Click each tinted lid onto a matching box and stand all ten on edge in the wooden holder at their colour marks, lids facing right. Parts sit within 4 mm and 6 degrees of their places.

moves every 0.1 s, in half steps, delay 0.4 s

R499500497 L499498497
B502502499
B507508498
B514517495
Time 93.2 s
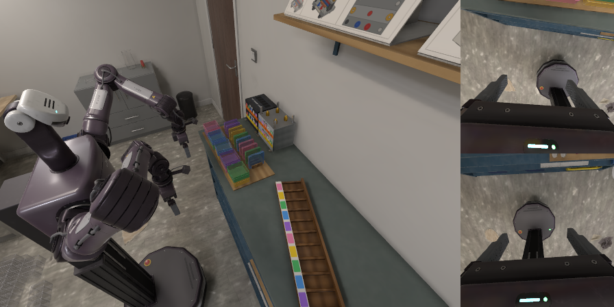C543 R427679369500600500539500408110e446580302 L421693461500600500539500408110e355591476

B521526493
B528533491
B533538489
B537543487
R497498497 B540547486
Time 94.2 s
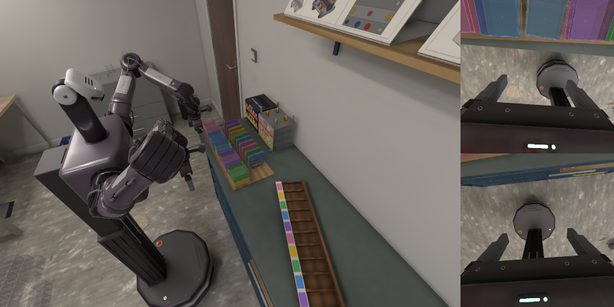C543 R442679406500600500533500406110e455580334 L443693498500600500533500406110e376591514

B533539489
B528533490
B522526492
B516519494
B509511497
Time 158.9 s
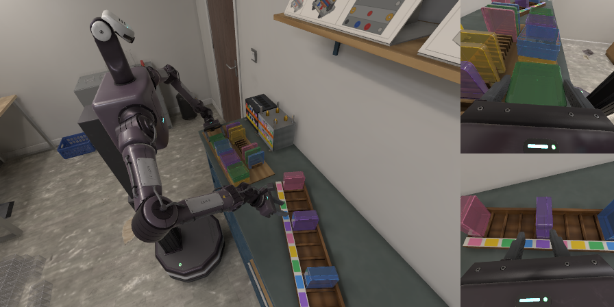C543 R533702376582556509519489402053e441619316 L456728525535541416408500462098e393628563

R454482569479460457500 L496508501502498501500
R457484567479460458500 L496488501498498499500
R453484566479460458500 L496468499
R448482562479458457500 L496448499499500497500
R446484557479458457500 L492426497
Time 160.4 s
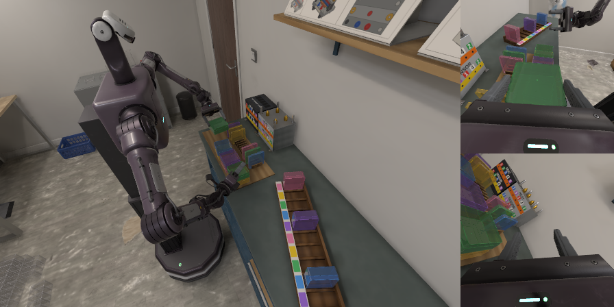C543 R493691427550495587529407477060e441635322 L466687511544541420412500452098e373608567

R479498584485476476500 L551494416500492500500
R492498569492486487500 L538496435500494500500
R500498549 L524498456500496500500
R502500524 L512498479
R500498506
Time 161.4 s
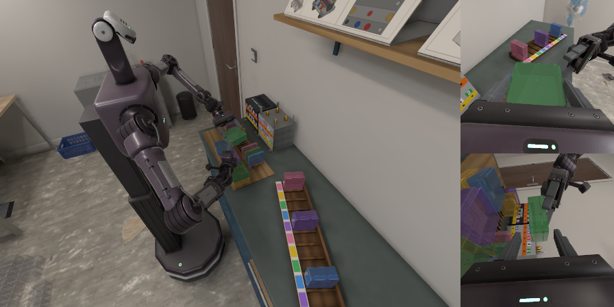C543 R484689457517500599500400500060e452641331 L487684479553540425419500442098e396614566

L498500499
R499500497 L496500499
hold
hold
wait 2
B500499500
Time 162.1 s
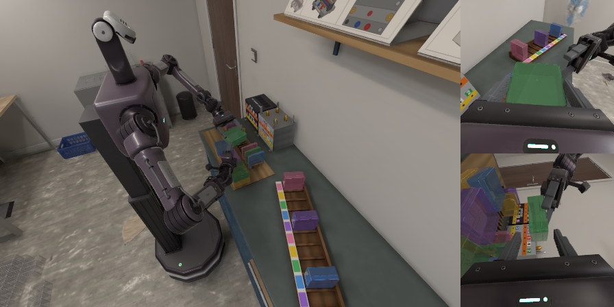C543 R484690457517500599501400500060e452641331 L487684479553540425419500442098e396614566

B501498500
B501497500
B501496500
B501495500
R497498497 B502494500
B502493500
B502492500
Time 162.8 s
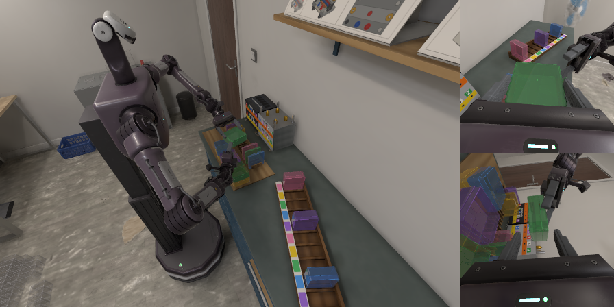C543 R485690456517500599501400500060e452641330 L488684478553540425419500442098e397614565

B502492500
B503491500
B503491500
B503490500
B502490500
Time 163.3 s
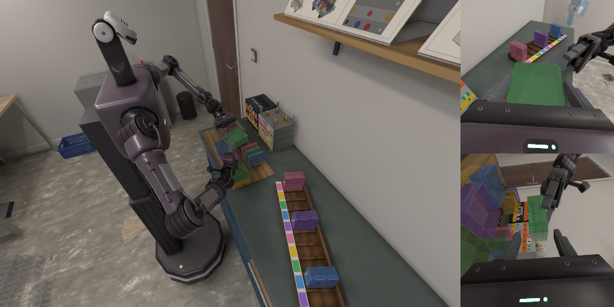C543 R486690452517500599501400500060e455641326 L490684475553540425419500442098e399614561

B502490501
B503490501
B503490500
B503490500
B503491500
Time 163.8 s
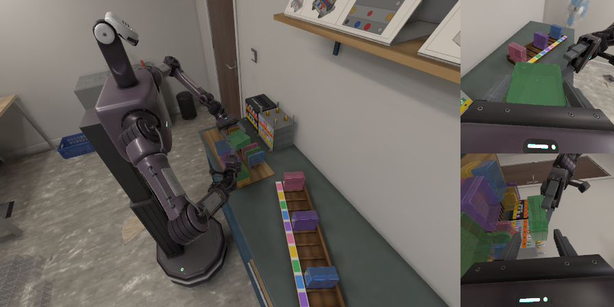C543 R489690448517500599501400500060e457641322 L493685470553540425419500442098e402614557

B503491500
B502492500
B502492500
B502493500
B502493500
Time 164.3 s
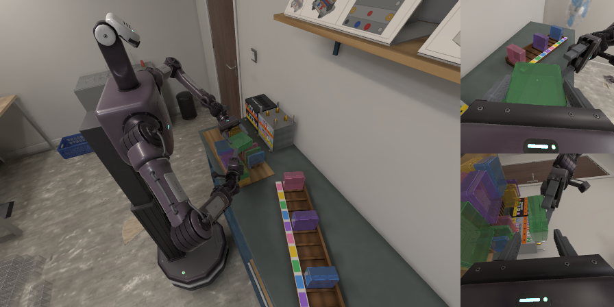C543 R492690443517500599501400500060e461641317 L496684466553540425419500442098e405614552

B501494500
B501495500
B501497500
B501498500
B501498500
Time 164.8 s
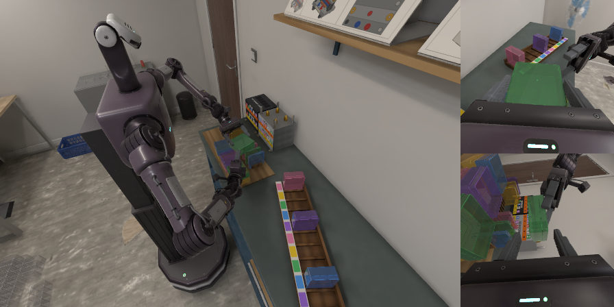C543 R495690439517500599501400500060e463641313 L498684462553540425419500442098e407614548

hold
B502492500
B504483500
B506478501
B504485500
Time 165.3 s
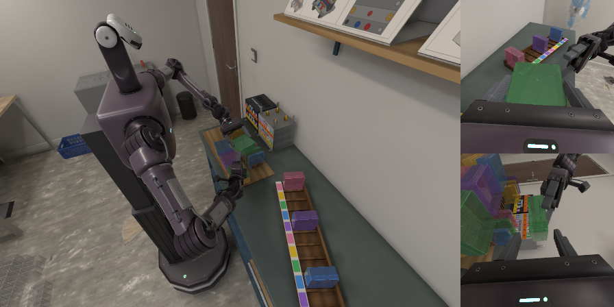C543 R495690438517500599501400500060e463641312 L499684461553540425419500442098e407614547

hold
hold
L488498515
hold
hold
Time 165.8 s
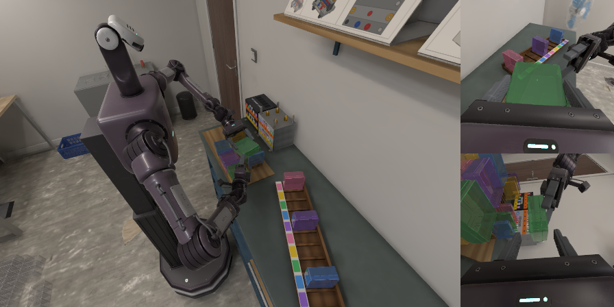C543 R500690430517499599501400499060e467641305 L504685452553541426419500442098e412614540

R505502491500500500500
hold
hold
hold
R496498505
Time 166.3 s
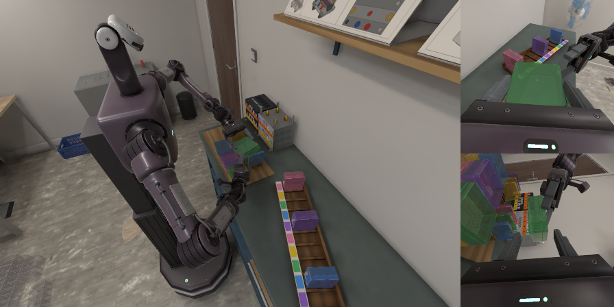C543 R499690432516500599500400500060e467641306 L502685455553540425419500442098e411614541

R501498522
R506498538
R508498548
R507500545500500500478
R501498526
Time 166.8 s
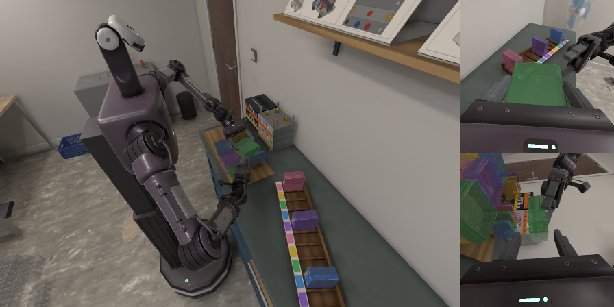C543 R499690433516500599500400500060e468642307 L502684454553540425419500442098e411614541

R498498506
hold
hold
hold
L501496498498500499512
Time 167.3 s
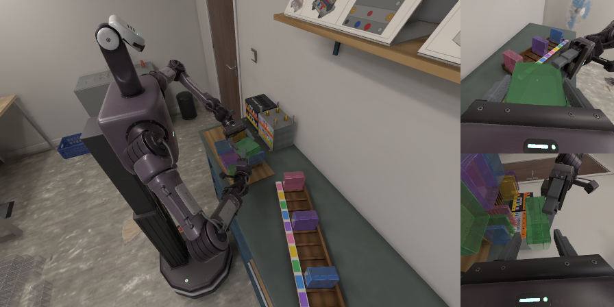C543 R501689443516500599501400500059e470646313 L503685454553540425419500442098e411614541

hold
R498500499499500502506 L498496499
hold
L496500499500500500500
L496500499
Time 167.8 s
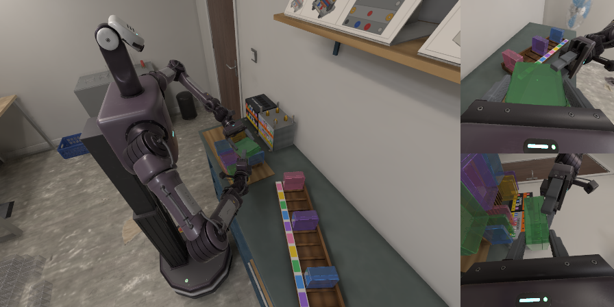C543 R501689443516500599500400500041e470646313 L503685454553541426419500442098e411614541

R499498496 L498498499
R510494484 L498488499
R519488471502502501500 L498478499
R530482458506510508500 L501470498506500502500
R540480448510520519500 L506470500513502507500
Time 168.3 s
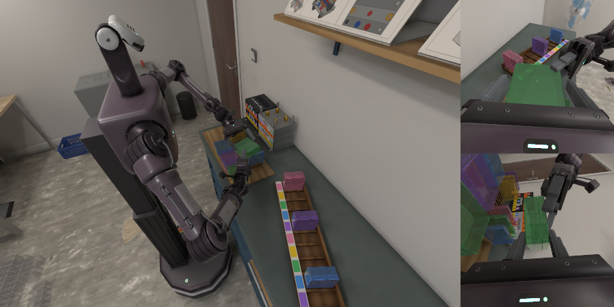C543 R501689442516500599501400500041e470646313 L502684454553540426419500442110e411614541

R541480451517530529500 L516488503521504512500
R541482455521538537500 L521510506530504517500
R540486459519542541500 L523522508536504519500
R537488462521542542500 L520528509537504522500
R534490463522542540500e481514500 L516528510537504522500e576470476
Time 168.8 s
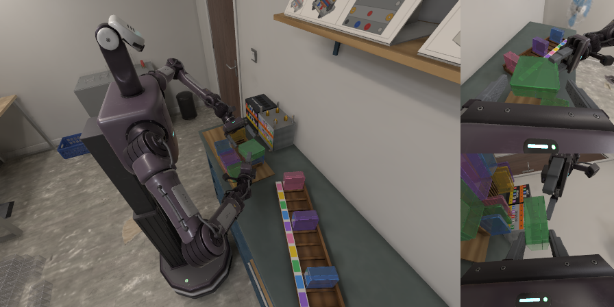C543 R509686432527497596511401494041e466643307 L504679455551547428418501443110e412610541

R532490465520540539500 L513524511538506520500
R532492465520540539500 L511524510539506520500
R531494467522542540500 L509524510539504522500
R529494466521542542500 L509524510537504522500
R527494465519540541500 L509524512538504520500
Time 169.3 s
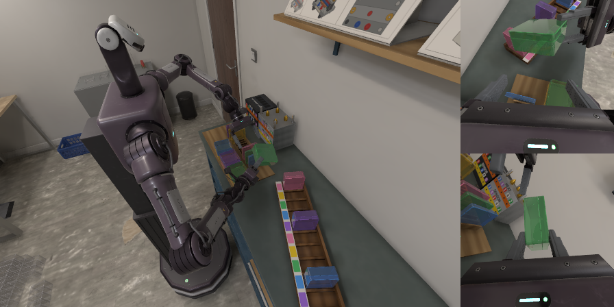C543 R521682421566499575542417462041e459646305 L510686458534579449415504448110e430604536

R527494467520540539500 L507522511538504520500
R526496469520540539500 L507522511539506520500e578478419
R525498466519540541500 L506522513539506520500e575484408
R525500464519542541500 L506522513537504522500e565490406
R525500466520542539500 L504524512537504522500
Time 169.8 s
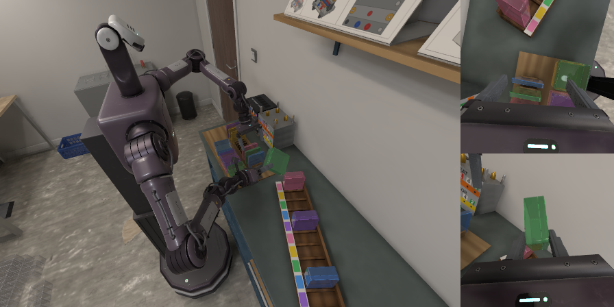C543 R529681412586515549548443433041e455652308 L513692460517596477412504452110e451598521

R526502469520540539500e513518528 L506524513538504520500
R529504468519540541500e507518528 L505526510536506519500
R530508468519540541500 L503528510532506518500
R529516472517536536500 L499528508527504514500
R527524478515530531500 L497528508520502509500
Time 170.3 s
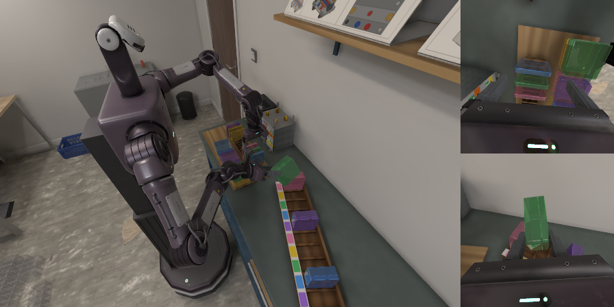C543 R537682403588542520532476408041e456657314 L515699464497599513409502458110e469596494

R521528488510520520500 L496526505511502504500
R516528497505512510500 L497522503
R508516501 L497512503
R501502503
hold
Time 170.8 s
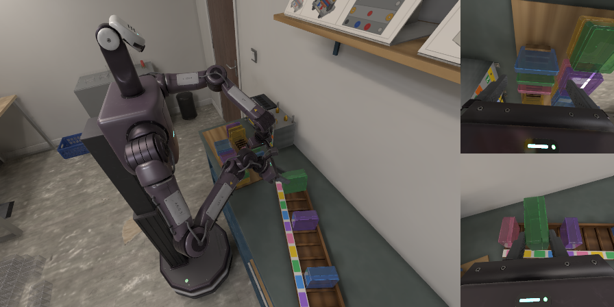C543 R546686395573569502504499400041e451668328 L517707465484592537408500461110e474605473

hold
R497496501500500500500
L497500503
L497508503
L497522503498498499500
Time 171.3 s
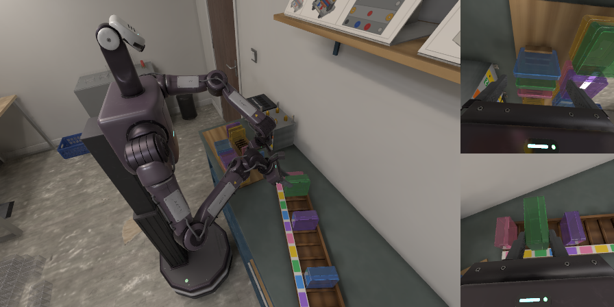C543 R548690394571571500500500400041e450669330 L517710466484591538408500462110e474607472

L496540501
L496556501
L497556503
L497544503
L497528503500500500479
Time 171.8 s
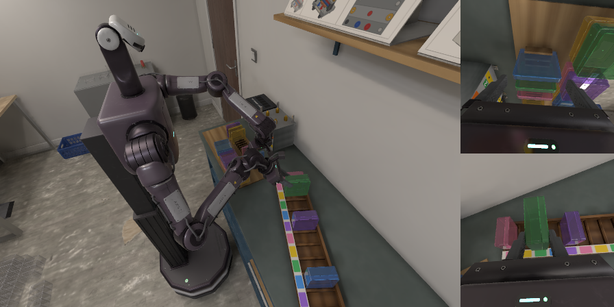C543 R548690395570571500500500400041e450670331 L517713466484592537408500461110e474611471

hold
hold
L495498502
hold
hold
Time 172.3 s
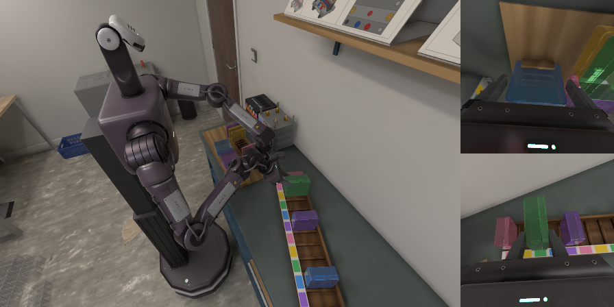C543 R548690394570571500500500400041e450670331 L517725466484592537408499461110e472620466

R501504503 L495488502
R508516501 L495466502
R511532500501498498500 L495436502
R508548501 L495408502
R504556501 L494396504491500497500e501412556
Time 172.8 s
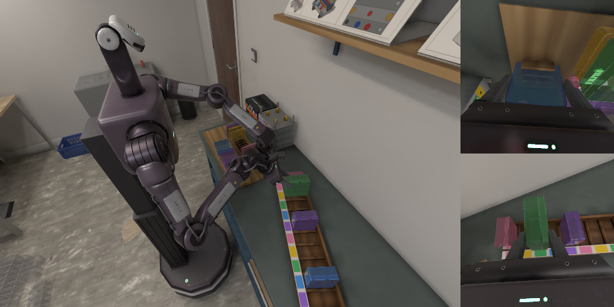C543 R548690395571571500500500400041e450670331 L517725466484592537408500461098e473619467

R504558501 L490396505476502491500e485398596
R501552503 L480414510463504485500e460414635
R501540504 L467444516454504481500
R501530503 L457468521450506480500
R506520502 L453482524446506479500
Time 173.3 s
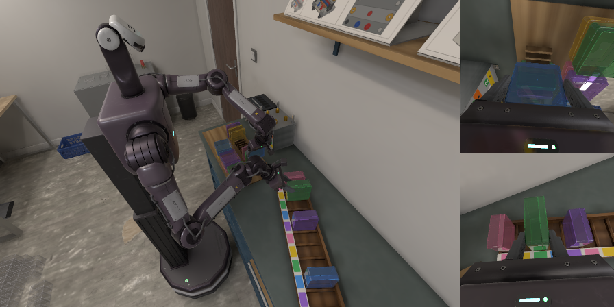C543 R551702394571570501501500400041e445672335 L517704466487594532408500462098e472597483

R508514501 L451488525442506477500
R506514500 L446494525440506477500
R501516498 L444496527440506477500
R497516497 L440496532441508475500e349544565
R496516499 L435496538441506475500e357534544
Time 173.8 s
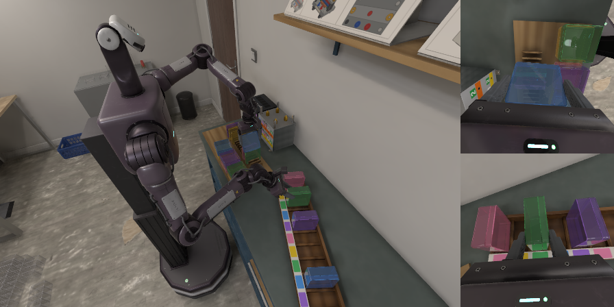C543 R553712395571570501501500400041e444674338 L507692471506599488406501466098e446593526

R498512499 L426496546444506478500
L417498553448506479500
R498500499500500500500 L408508561457504483500
L404526561471504487500
L423554549483502494500
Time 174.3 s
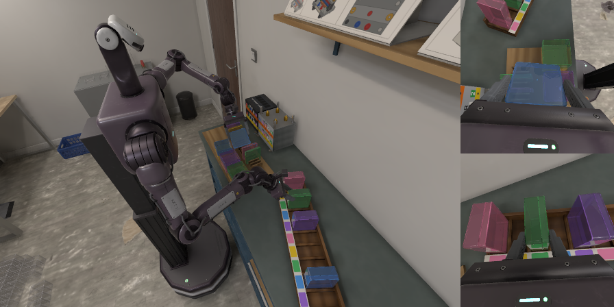C543 R553716395571570500501500400041e444674338 L488690482525570433404506471098e405603542

L448576532492502497500
L476572515
L493554502
L497530497
hold
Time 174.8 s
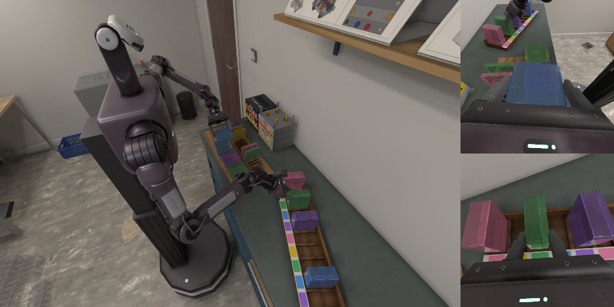C543 R553716395571570500500499400041e445674338 L468699496529548417405509471098e392608542

hold
hold
hold
hold
L501496498
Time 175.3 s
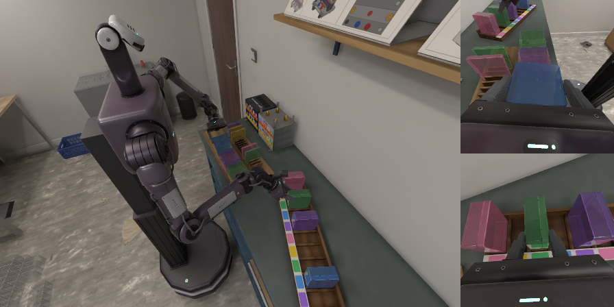C543 R553716395571570500500499400041e445674338 L466709497529548417404509472098e396610542

R497500497
hold
hold
R498500499500500500510 L497512497
R499500497500500500504 L497524497498498499500
L499524497
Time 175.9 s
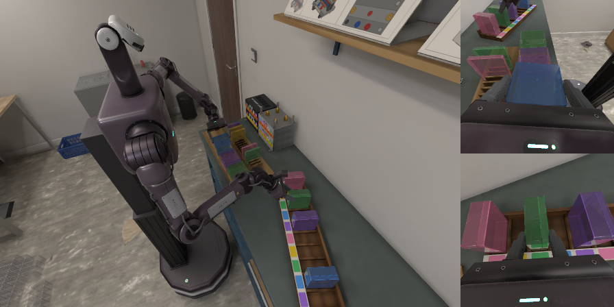C543 R553716395571570500501500400041e444674338 L467709497529548417404509472098e396610542

R499500497 L500518500500500500500
L503508503
L504502506
L504504508495500502500
R496496499 L501506504489500507500
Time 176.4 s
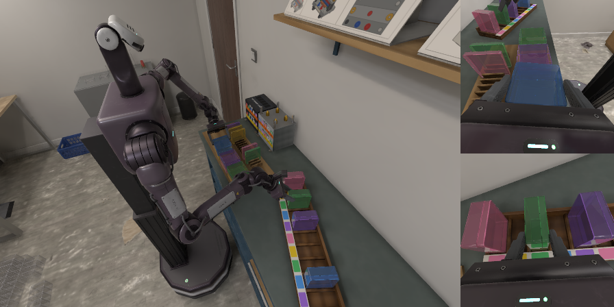C543 R553717395571570500500500400051e444674338 L466713497529547417405509471098e400613542

R484484498 L500510500487500508500
R467470497500498500500 L501512498487500506500
R449452499498492493500 L496506494
R437442503493486485515e499474436 L493502491
R434448513486474474500 L494508492502500501500
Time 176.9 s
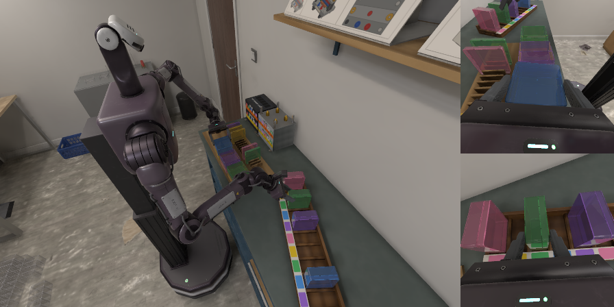C543 R553716395571570500501500400045e444674337 L467716499527544414404504471098e404616541

R436460520481464464500 L498518495504500501500
R442470526479460458500 L501522498506500502500
R448476528478458456500 L500528500508500503500
R449480529478456456500 L497530501
R451482531479458457500 L497532501508498501500
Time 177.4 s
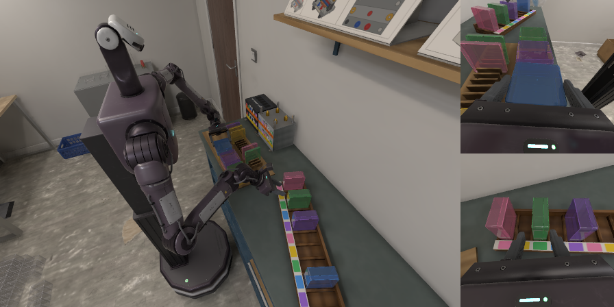C543 R537703397580559507516491402046e443666321 L467718498526540412404500471098e406619541

R454484533479458457500
R454484533477458458500 L497524501
R453484532479456458500 L496502501502500501500
R451486531479456457500 L496480501497500501500
R449486531479458457500 L496460499
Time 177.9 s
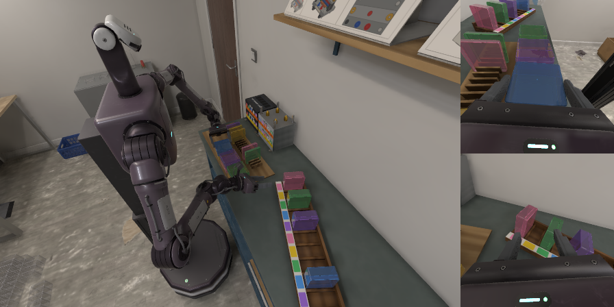C543 R522697405590527534542459419060e441660311 L467720498526541413404501472098e407620540

R443484529479458457500 L497444497
R437484527479456457500 L495422496501498498500
R439486527479456458500 L501402492501496498500
R442488532479458458500 L517396470498488499500
R442490539479458457500 L537402445498480499500
